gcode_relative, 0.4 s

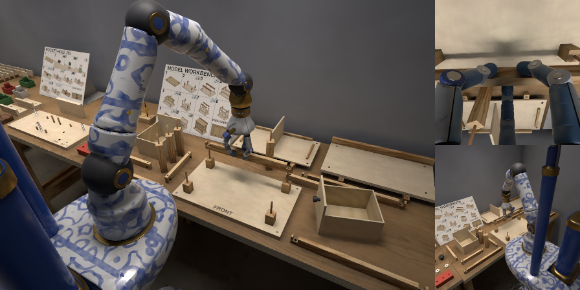R 471 -143 125, -2 -2 -100, 54 84 -2, 24, tips 0 -25 146, 22 10 146, -10 6 147. Base. Camera -241 -477 697, 71 42 -56, 49 -87 -5

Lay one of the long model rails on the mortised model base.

G91 G1 X0.1 Y0.1 Z-2.6 A0.0 B0.0 C0.0 S10.0
